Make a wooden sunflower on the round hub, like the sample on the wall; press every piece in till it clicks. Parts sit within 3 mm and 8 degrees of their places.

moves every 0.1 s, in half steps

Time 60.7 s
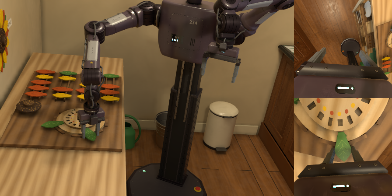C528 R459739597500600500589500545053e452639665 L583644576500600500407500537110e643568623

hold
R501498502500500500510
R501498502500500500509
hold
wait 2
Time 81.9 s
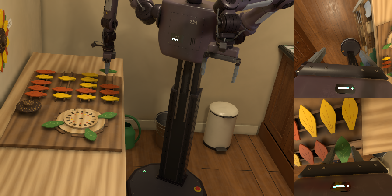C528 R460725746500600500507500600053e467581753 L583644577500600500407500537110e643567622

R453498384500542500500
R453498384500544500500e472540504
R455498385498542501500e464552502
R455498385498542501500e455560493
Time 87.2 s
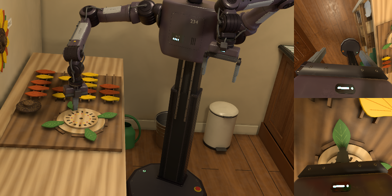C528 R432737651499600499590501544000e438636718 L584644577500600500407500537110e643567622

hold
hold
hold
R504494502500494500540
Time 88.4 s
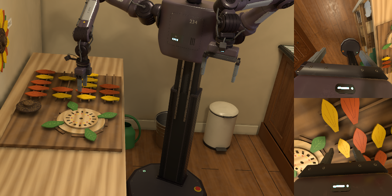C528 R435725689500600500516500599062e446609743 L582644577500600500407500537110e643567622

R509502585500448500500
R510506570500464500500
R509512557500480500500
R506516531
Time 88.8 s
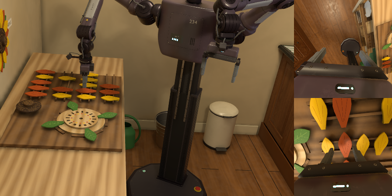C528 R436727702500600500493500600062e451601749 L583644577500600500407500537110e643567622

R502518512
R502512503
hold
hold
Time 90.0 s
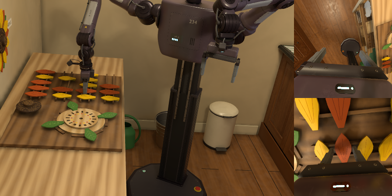C528 R437737704500600500493500600062e448606746 L582644577500600500407500537110e643567622

R504508502
hold
hold
R501498502500500500482
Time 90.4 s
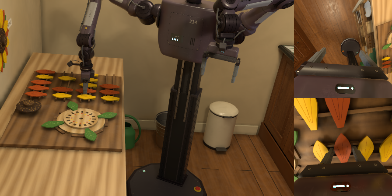C528 R437738704500600500493500600062e447606745 L583644577500600500407500537110e643567622

hold
hold
hold
hold
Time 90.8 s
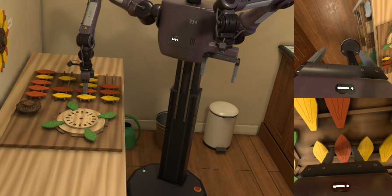C528 R437738704500600500493500600055e447606745 L582644577500600500407500537110e643567622

hold
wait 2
R502472499
R500446491
R491438464
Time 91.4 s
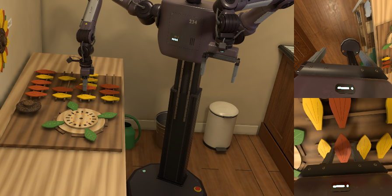C528 R436731702500600500493500600055e449603747 L582644577500600500407500537110e643567622

R483446429
R473468400
R465490386
R464498380
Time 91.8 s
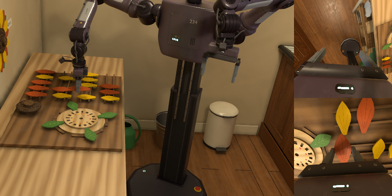C528 R430725679501600500493500600055e444612741 L582644576500600500407500537110e643567622

R466496379
R468496383
R469494384
R470494386e486570395
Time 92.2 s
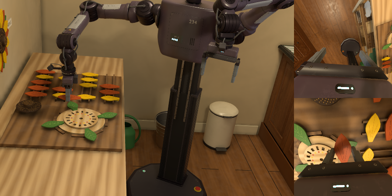C528 R422725653501600500493500600055e438631724 L582644577500600500407500537110e643567622

R469496389
R472500398e501534393
R479506415e505512403
R482516436e507504420
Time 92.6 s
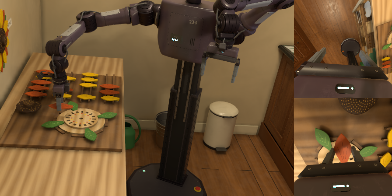C528 R417726631501600500493500600055e438638701 L582644576500600500407500537110e643567622

R488528459e511510438
R494534481
R501530497
R502516503
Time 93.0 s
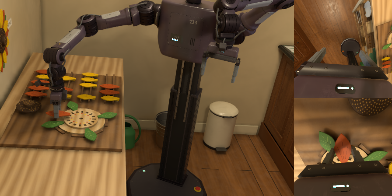C528 R415733627501600500493500600055e440640693 L582644577500600500407500537110e643567623

hold
R503498501
hold
hold
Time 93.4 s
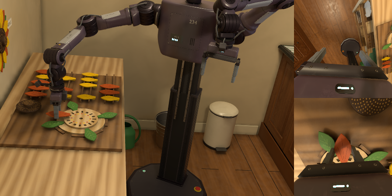C528 R415733627500600500493500600055e440641693 L582644577500600500407500537110e643567622

R503502501
R503506501
R504508502
R504508502
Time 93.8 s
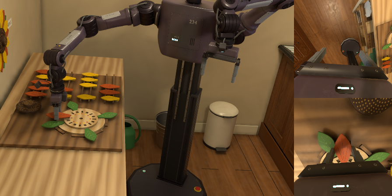C528 R415735627500600500493500600055e440641692 L582644577500600500407500537110e643567622

R504508502
R504508502
hold
hold
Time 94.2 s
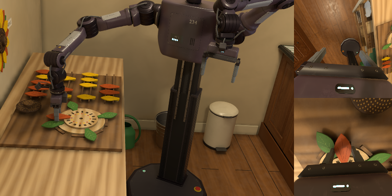C528 R416736627500600500493500600055e440642692 L582644577500600500407500537110e643567622

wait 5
R504498502500500500510
R504498502500500500509
hold
hold
hold
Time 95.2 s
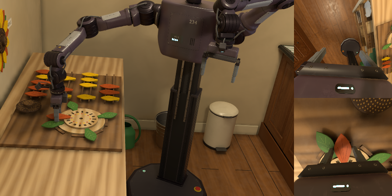C528 R416736627500600500493500600064e440642692 L582644577500600500407500537110e643567622

R503498501
R505488501
R507472501
R513466502498500501460
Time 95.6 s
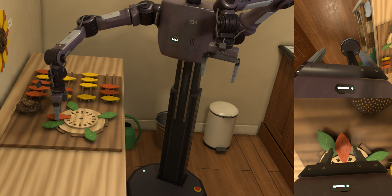C528 R416733627500600500493500600064e440641693 L582644576500600500407500537110e643567622

R525472504500500500460
R537484504500500500460
R540494502
R538502502
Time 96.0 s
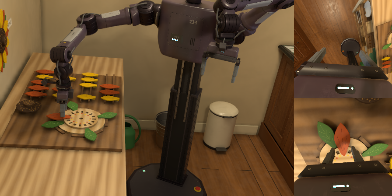C528 R424730628500600500493500600047e439640697 L582644577500600500407500537110e643567622

R532506503500500500460
R524508505500500500461
R515508503
R510512501
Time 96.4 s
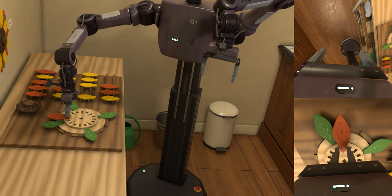C528 R428733628500600500493500600017e439641698 L582644577500600500407500537110e643567622

R505520501
R503524501
R503526501
R504530502
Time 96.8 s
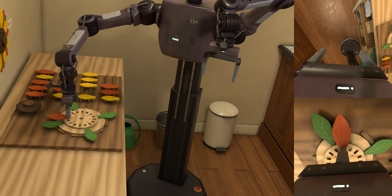C528 R428735628500600499493501600000e440642697 L583644577500600500407500537110e643567622

R502532503
hold
hold
hold
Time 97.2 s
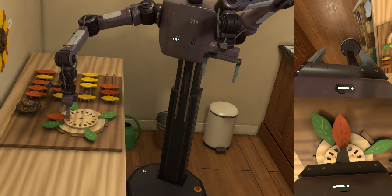C528 R428735628500600499493501600000e440642696 L583644577500600500407500537110e642567622

R503498505502498499540
R507466512502498499540
R522440538498500501540
R543438575498500501540
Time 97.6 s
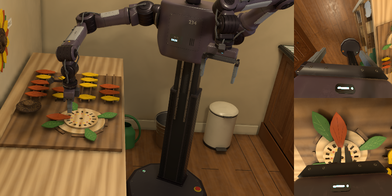C528 R431728633500600500493500600018e438639702 L582645575501600500407500537110e643567622

R555462600498500501540
R559486607500500500537
R560500606
R558502603
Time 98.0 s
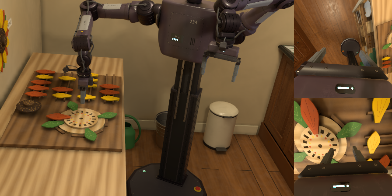C528 R443724657499600500492500600062e438630723 L583644577500600500407500537110e643567623

R557502604
R559502604
R560500606
R560498606e535440565
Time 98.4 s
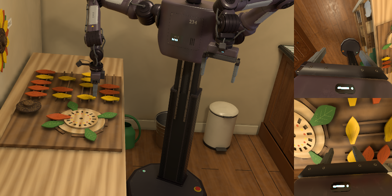C528 R455725680500600500492500600062e443616739 L582644577500600500407500537110e643567622

R556500599
R550500589
R543502579
R538504566
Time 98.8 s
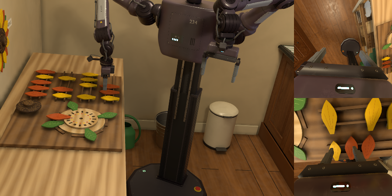C528 R465725699500600500492500600062e451604749 L583644577500600500407500537110e643567622

R531508554
R524512542
R514516524
R506518510
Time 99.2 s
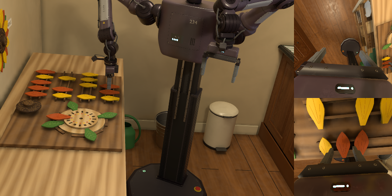C528 R469728706500600500492500600062e453599751 L583644577500600500407500537110e643567622

R502512503
R501504502
hold
hold
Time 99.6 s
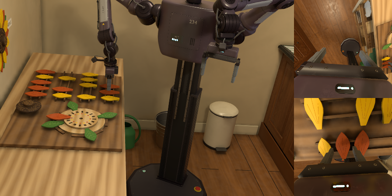C528 R469730706500600500492500600062e452600750 L582644577500600500407500537110e643567622

R504516500
R504532500500502500500
R503534501
R500528500
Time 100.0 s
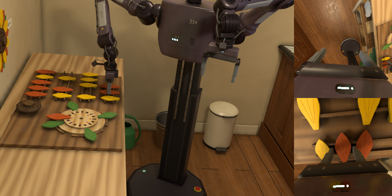C528 R469736706500600500493500600062e449605747 L582644577500600500407500537110e643567622

R501518502
R504508502
hold
R503500501
